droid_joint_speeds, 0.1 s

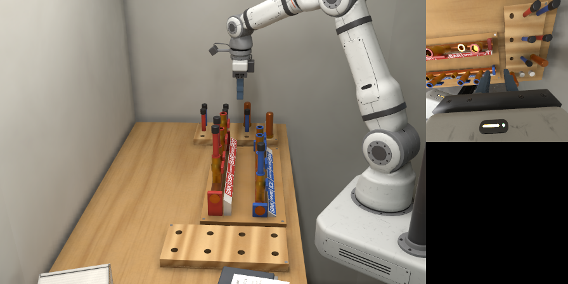R joints 9 22 94 0 64 -42, 586 -86 212, 0 0 -100, 54 -84 0, 30. Torso joints 473. Base. Camera -246 1136 749, 55 -71 -43, -80 -61 -2

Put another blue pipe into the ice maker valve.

[0.32, 0.38, -0.31, 0.00, -0.07, -0.32, 0.73, 0.000, 0.000, 0.000, 0.00]
